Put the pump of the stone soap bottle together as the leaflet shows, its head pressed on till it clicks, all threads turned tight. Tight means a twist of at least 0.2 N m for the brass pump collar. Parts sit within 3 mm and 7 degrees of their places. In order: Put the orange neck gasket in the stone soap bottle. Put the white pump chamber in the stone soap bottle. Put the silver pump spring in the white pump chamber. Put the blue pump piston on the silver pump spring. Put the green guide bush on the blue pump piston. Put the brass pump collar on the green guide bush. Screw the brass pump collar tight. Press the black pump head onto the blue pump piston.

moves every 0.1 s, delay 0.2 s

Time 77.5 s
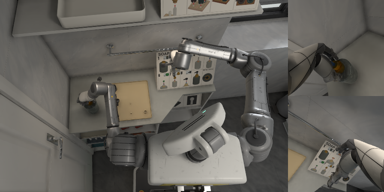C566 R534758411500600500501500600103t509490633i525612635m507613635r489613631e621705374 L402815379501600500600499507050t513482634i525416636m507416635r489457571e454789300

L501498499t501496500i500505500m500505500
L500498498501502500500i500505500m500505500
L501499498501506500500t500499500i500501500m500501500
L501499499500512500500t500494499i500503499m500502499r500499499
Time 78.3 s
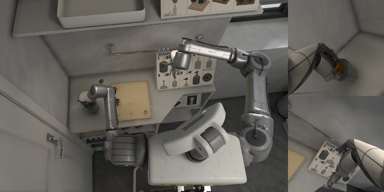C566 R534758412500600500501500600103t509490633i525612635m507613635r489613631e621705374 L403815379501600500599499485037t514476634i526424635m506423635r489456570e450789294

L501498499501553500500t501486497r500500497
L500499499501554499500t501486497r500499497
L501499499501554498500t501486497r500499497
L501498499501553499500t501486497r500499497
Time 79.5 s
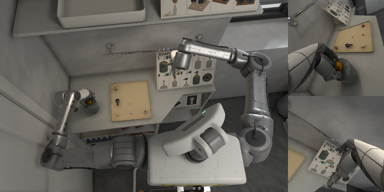C566 R534758412500600500501500600103t509490633i525612635m507613635r489613631e622705374 L403816379499600500423499436036t514476634i526424635m506424635r489454560e393746281

L501498500499553500500t501485497
L501498500499552500500t501486497
L501497499499546500500t501486497
L501497500499537501500t501486497
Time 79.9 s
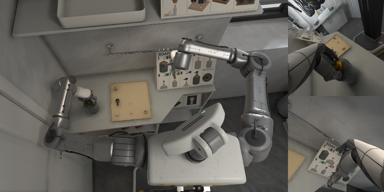C566 R534758412500600500501500600103t509490633i525612635m507613635r489613631e621705374 L403816379499600501400499510036t514476634i526424635m506424635r489454560e395743303

L501498500499522501500t501485497
Lt501486497
Lt501486497
Lt501486497
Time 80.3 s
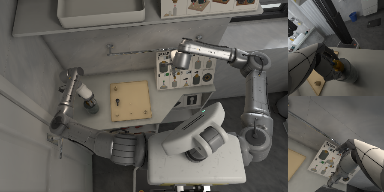C566 R534758412500600500501500600103t509490633i525612635m507613635r489613631e621705374 L403816379500600501419499559036t514476634i526424635m506424635r489454560e398742315

Lt500486497
Lt500486497
L502498499500501500500t500493499i499504499m500503499
Lt500501500i500501500m500501500e500496506
L501498499500501500500i500499500m500499500
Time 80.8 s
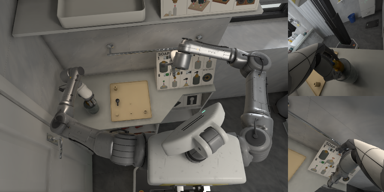C566 R534758411500600500501500600103t509490633i525612635m507613635r489613631e622705374 L403816379500600500420500560036t514476634i526424635m506424635r489454560e399742316

L501498499500500500500e499494506
L502498499500497500500t500501500i500499500m500499500e499495503
L502498499500492501500i500499500m500499500
L501498498500482501500t499504500i500494500m500495500r500500501
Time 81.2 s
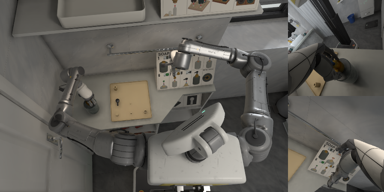C566 R534758412500600500501500600103t509490633i525612635m507613635r489613631e622705374 L403816379500600500420500560039t514478634i526422636m506422635r489454560e398740316

L501498498501468500500t499505500m500494500r500502505
L501499498501457500500t499503500r500501506
L501499498501451500500r500501506e491507459
L500498498501447500500r500501506
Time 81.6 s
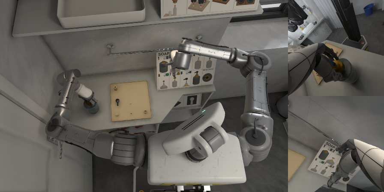C566 R534758412500600500501500600103t509490633i525612635m507613635r489613631e622705374 L403816380498600500404499529049t513482634i526417636m506417635r489455563e395739311

L501498498501447500500
L501499499502447500500r500501503
L501500499502447500500
L501499498502446500500e505512456
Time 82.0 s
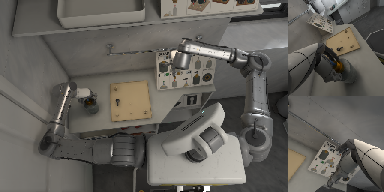C566 R534758411500600500501500600103t509490633i525612635m507613635r489613631e622705374 L403815379498600498412497454050t513482634i526416636m506416635r489456570e391741291

L502499499503447500500e518531460
L502498499503447500500
L502498499502446501500e550564479
L501499500502447502500
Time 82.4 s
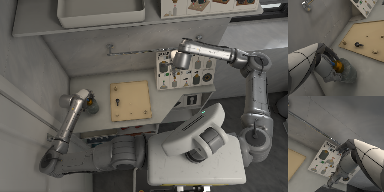C566 R534758411500600500501500600103t509490633i525612635m507613635r489613631e622705374 L403816379500600498471498404050t513482634i526416636m506416635r489457571e393746272

L501500500501446502500
L501499500500446502500
L501499499500446502500
L502499499500447502500
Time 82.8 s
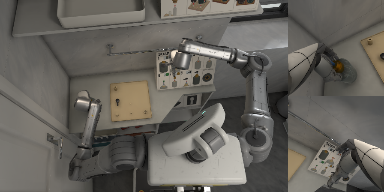C566 R534758411500600500501500600103t509490633i525612635m507613635r489613631e621705374 L403815379502600500548499412050t513482634i526416636m506416635r489457571e416772268

L502499499500447501500
L502499499499450501500e540513552
L502499499498457501500
L502499499498470502500
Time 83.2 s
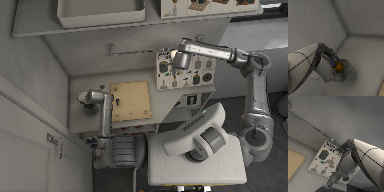C566 R534758412500600500501500600103t509490633i525612635m507613635r489613631e621705374 L403815379502600502593499463050t513482634i526416636m506416635r489457571e440786284

L502499499499486502500
L501499498499496501500
hold
hold
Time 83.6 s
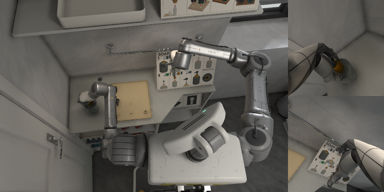C566 R534759412500600500501500600103t509490633i525612635m507613635r489613631e621705374 L403815379500600501600500507050t513482634i526416636m506416635r489457571e449788297

hold
hold
hold
hold
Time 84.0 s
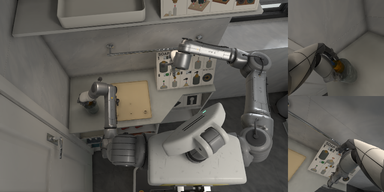C566 R534758412500600500501500600103t509490633i525612635m507613635r489613631e621705374 L403815379500600500600500507050t513482634i526416636m506416635r489457571e449788298

L501499499500501500500t500498500i500502500m500502500
Lt501495500i500505500m500505500
L500499499500501500500i500505500
L500499499500502500500t501496500i500506500m500505500
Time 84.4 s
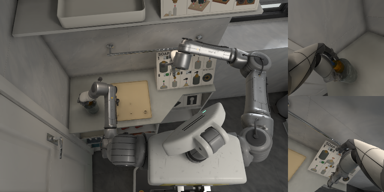C566 R534758411500600500501500600103t509490633i525612635m507613635r489613631e621705374 L403816379500600500600500507048t513481634i526417636m506417635r489457571e449788298

L501499499t501496500i500506500m500505500
L501499499500502500500t500501500i500506500m500505500
L501499499500506500500t500498500i499502500m500501500
L502499499500512500500t501492499i499504499m500502499r500500499
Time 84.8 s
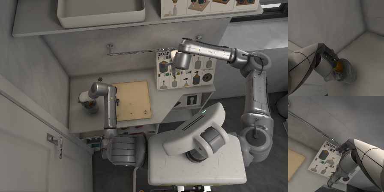C566 R534758412500600500501500600103t509490633i525612635m507613635r489613631e621705374 L403816379500600500600500505038t514478634i526424636m506423636r489457571e448788297

L502499499501524500500t501486497i499506498m500505498r500500497e482498476
L501499499501536500500t501486497i499508498m500507498
L500499499500545500500t501485497i499509498m500508498r500500497
L500499499500550499500t501486497r500500497e455480456
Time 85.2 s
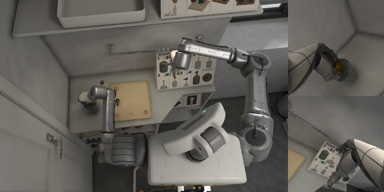C566 R534758412500600500501500600103t509490633i525612635m507613635r489613631e621705374 L403816379500600500599500485037t514477634i526424636m506423635r489457570e444787291

L501499499501553499500t501485497r500500497
L501499499501553499500t501485497r500499497
L501499499501553499500t501485497r500499497
L501499499501553498500t501485497r500499497
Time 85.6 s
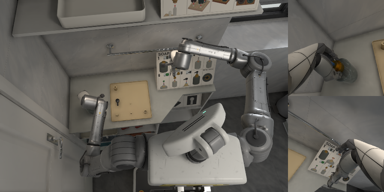C566 R534758411500600500501500600103t509490633i525612635m507613635r489613631e621705374 L403816380500600499564500423036t514477634i526425635m506424635r489457566e426779273

L501499499501553498500t501485497r500499497
L501499498500552498500t501485497
L500499498500552498500t501485497r500499499e459440533
L499499499500552499500t501485497i499507499r500498499
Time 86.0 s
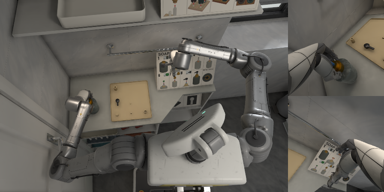C566 R534758411500600500501500600103t509490633i525612635m507613635r489613631e621705374 L403816379499600499481499402036t514477634i526425635m506424635r489455561e400756268

L500498499500552499500t500485497m500506498
L500498499500553498500t500485497
L500498500499553498500t500485497
L500498500499552499500t500485497
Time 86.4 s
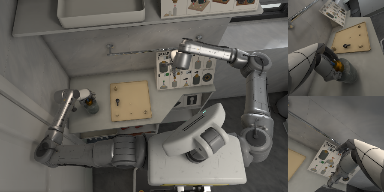C566 R535758412500600500501500600103t509490633i525612635m507613635r489613631e622705374 L403816379499600500418499443036t514477634i526425636m506424635r489453560e389738283

L501498500499546500500t500485497i499508498
L501497500499537500500t500485497
L501497500499521500500t500485497
Lt500485497
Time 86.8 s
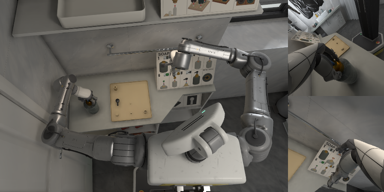C566 R534758412500600500501500600103t509490633i525612635m507613635r489613631e621705374 L403816379500600500401500511036t514477634i526425636m506424635r489453560e392739302

Lt500485497
Lt500485497
L501498500t500489498i499506499m500505499
L501498500500501500500t500496500i500502500m500502500
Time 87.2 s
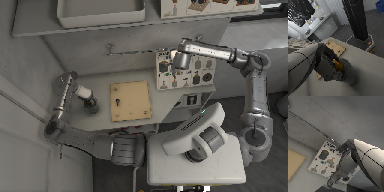C566 R534758411500600500501500600103t509490633i525612635m507613635r489613631e621705374 L403816379500600499403500523036t514477634i526425636m506424635r489453560e394740308

L501498500500502500500t500501500i500499500m500499500
hold
L501498499500499501500t500501500
L501498499500494500500i500499500m500499500
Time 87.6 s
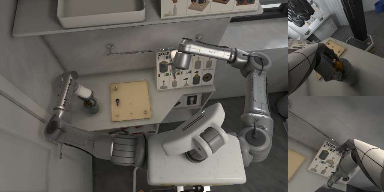C566 R534758412500600500501500600103t509490633i525612635m507613635r489613631e622705374 L403816379500600499403501524039t514478634i526423636m506423635r489453560e394740308

L501498499500488500500t500503500i500497500m500497500
L501498499500475500500t499505500i499492500m500494500r500501503
L501499498500462500500t499504500i499494500r500503506
L501499498500453500500t500501500r500503507
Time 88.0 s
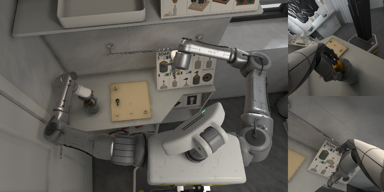C566 R534758412500600500501500600103t509490633i525612635m507613635r489613631e622705374 L403816380500600499401500511043t514480634i526421636m506421635r489453560e394740306

L501499498501449500500m501499500r500502507
L501499498501448501500
L501500498501449501500r500500503
L502500499501449500500e511522459
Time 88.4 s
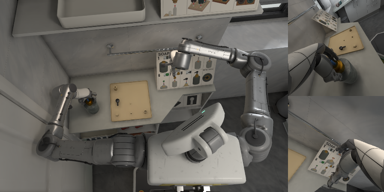C566 R534758411500600500501500600103t509490633i525612635m507613635r489613631e622705374 L402816380500600498417499444050t513482634i525416636m507417635r489457569e390739289

L504499499502448500500r500500501e528548461
L503499499502447501500e543563469
L501498499502447502500
L501499499501446502500
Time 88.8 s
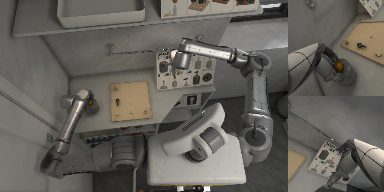C566 R534758412500600500501500600103t509490633i525612635m507613635r489613631e622705374 L403816380502600498479498402050t513482634i525416636m507417635r489457571e394747271

L501499500500446502500
L501500500500446502500
L502500500499447502500
L502500499499447502500
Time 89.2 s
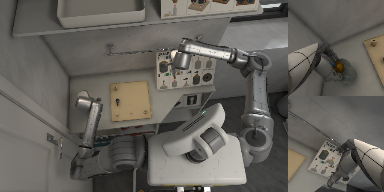C566 R534758411500600500501500600103t509490633i525612635m507613635r489613631e621705374 L402816380503600500555499417050t513482634i525416636m507416635r489457571e417773269

L502499499499448502500
L503499499498453502500e537511551
L503499499498461501500
L502499499498476501500
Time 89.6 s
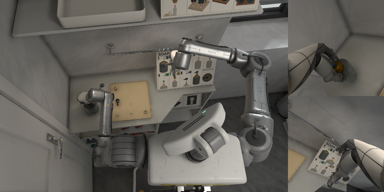C566 R534758412500600500501500600103t509490633i525612635m507613635r489613631e621705374 L402816380502600502598499479050t513482634i525416636m507416635r489457571e440786286

hold
hold
hold
hold
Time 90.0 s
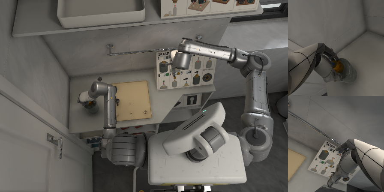C566 R534758412500600500501500600103t509490633i525612635m507613635r489613631e621705374 L403816380501600500600499507050t513482634i525416636m507416635r489457571e447787298

hold
hold
hold
Lt501496500i500504499m500504500
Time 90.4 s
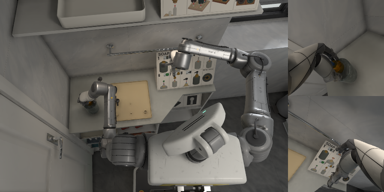C566 R534758412500600500501500600103t509490633i525612635m507613635r489613631e621705374 L403816380501600500600499507050t513482634i525416636m507416635r489457571e447787298

L501499498t501495500i500506499m500505500
L501499498501501500500t501495500m500505500
L501499499501502500500t501496500i500504500m500505500
Lt501496500i500504500m500505500
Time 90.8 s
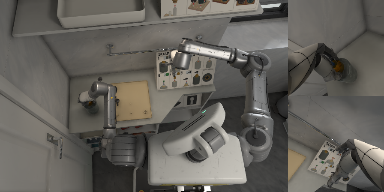C566 R534758411500600500501500600103t509490633i525612635m507613635r489613631e621705374 L403816379501600500600499507042t514478634i525420635m507421635r489457571e447787298

L501500499500501500500t500501500m499500500
L501501499500504500500t501488497i500504499m499506498r500500499
L501503499500508500500t502473493i499510498m499512496r500500497
L501502499500517500500t503468490i498513497m500515495
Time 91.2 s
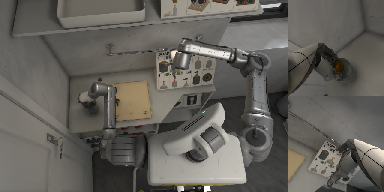C566 R534758411500600500501500600103t509490633i525612635m507613635r489613631e621705374 L403816380501600500600499504039t514477634i525423635m507422636r489457571e447787297

L500502499500530500500t503466489i498515496m500516494r500500497
L500503499500541500500t503466488i498516496m500517494r500500497
L500503499500547500500t503466488r500500497
L500503499501550499500t503466488r500500497
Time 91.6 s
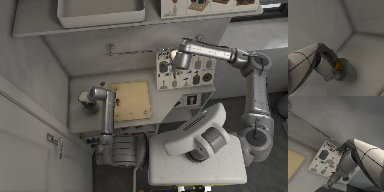C566 R535758411500600500501500600103t509490633i525612635m507613635r489613631e621705374 L403817379500600499596500471034t514475634i525424635m506424635r489457567e442787289

L500504499501550499500t503466488r500499497
L500504499500550499500t503465488r500499497
L500504499500550499500t503465488r500499497
L500504499500550498500t503465488r500499498
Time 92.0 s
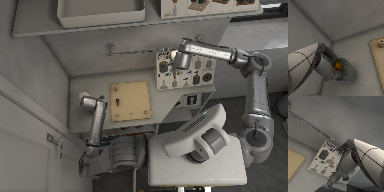C566 R535758411500600500501500600103t509490633i525612635m507613635r489613631e621705374 L403817379499600499552500415034t514475634i525425635m506424635r489456563e425779272

L501504499500550498500t503465487i498514496r500499499
L501504499500547498500t502465487r500498499
L500503499500542498500t502465488m500515495
L500502499500536499500t502465488
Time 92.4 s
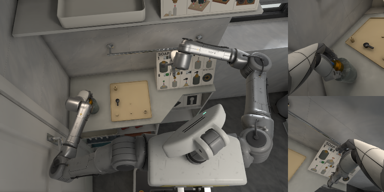C566 R534758411500600500501500600103t509490633i525612635m507613635r489613631e621705374 L403817379499600499481499402034t514475634i525425635m506425634r489455561e400756268

L500502499500531499500t502465488
L501502500500526499500t502465488
L501502499500521499500t502465488
L502502499500515499500t502465488
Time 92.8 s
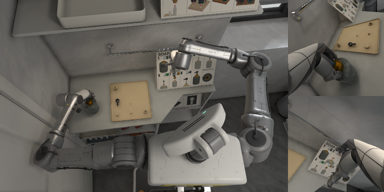C566 R534758412500600500501500600103t509490633i525612635m507613635r489613631e621705374 L402817379499600500436499423034t514475634i524424634m505425634r489453560e389738278

L502502498t501465488i499515496m501514495
L502502498499503500500t501465488
Lt501465488
Lt501465488
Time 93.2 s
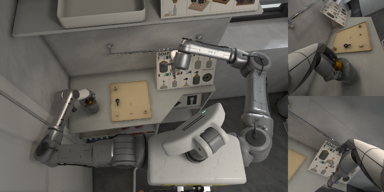C566 R534758412500600500501500600103t509490633i525612635m507613635r489613631e621705374 L403817380500600500424500435034t514475634i525424634m505425634r489453560e389738283

Lt500482496i499508499m501507498
L502503497t500501500i500501500m500501500
Li500499500m500499500
L501504498
Lt500500499i500499500
L501500499500500500500t500501500i500499500m500500499
